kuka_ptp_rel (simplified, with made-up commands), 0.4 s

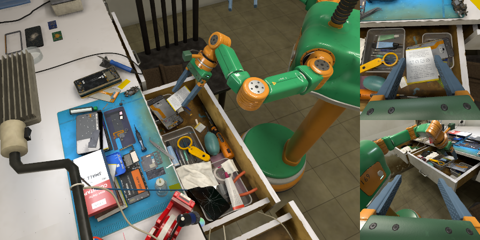R joints 83 47 -57 71 -32 94 -49, 360 -77 288, -26 92 -30, 95 18 -27, 80. L joints 94 51 -86 103 -123 102 95, 457 301 141, 39 47 -79, 76 -65 0, 63. Torso joints 589. Camera 235 819 836, 22 -51 -83, -92 -38 -1

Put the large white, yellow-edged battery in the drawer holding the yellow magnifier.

R: PTP_REL {A1 0.01, A2 -0.04, A3 -0.01, A4 -0.08, A5 -0.02, A6 0.02, A7 -0.02}
L: PTP_REL {A1 -0.79, A2 3.15, A3 2.26, A4 7.02, A5 5.03, A6 0.11, A7 0.87}
L: GRIP(57.3)
